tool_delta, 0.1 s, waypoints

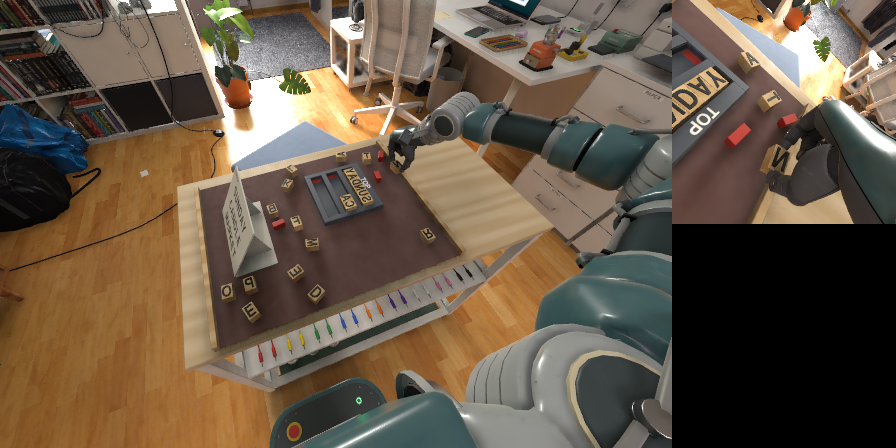R 169 490 557, 0 100 0, -48 -1 88, 13, tips 15 27 124, 15 67 125, 6 43 71, -10 40 63, -21 39 57. Base. Camera 549, 0 81 58, 100 0 0

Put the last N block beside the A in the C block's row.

R558498480501500445487t501513497i502487496m500500496r500500496l500500497 B500500500
